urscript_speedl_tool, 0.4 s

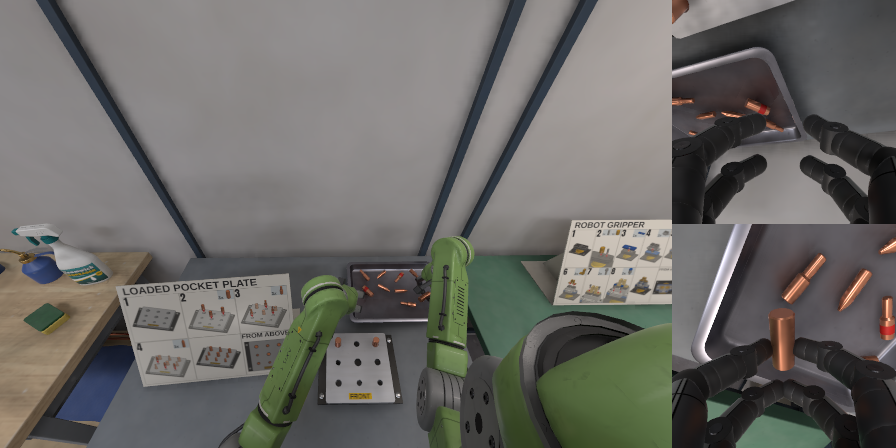R 309 697 419, 11 98 17, -52 -9 85, 12, tips 18 -14 146, 18 14 146, -18 5 146, -18 -6 146. L 27 626 362, 19 84 51, -95 3 31, 27, tips 18 22 146, 18 -22 147, -18 -21 146, -18 21 146. Base. Camera 776, 0 68 73, 100 0 0

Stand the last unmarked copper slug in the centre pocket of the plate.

speedl(in_tool([0.067, 0.156, -0.036, -0.46, 0.98, 0.83]), a=5) # right
rq_move(255) # right
set_thumb([0.000, 0.020, -0.010]) # right
set_index([0.000, -0.028, -0.017]) # right
set_middle([0.000, -0.028, -0.020]) # right
set_ring([0.000, 0.025, -0.020]) # right
speedl(in_tool([-0.156, 0.015, 0.033, 0.30, -0.03, 0.04]), a=5) # left
rq_move(199) # left
set_thumb([0.000, 0.000, 0.000]) # left
set_index([0.000, 0.000, 0.000]) # left
set_middle([0.000, 0.000, 0.000]) # left
set_ring([0.000, 0.000, 0.000]) # left
set_base([0.000, 0.000, 0.000])
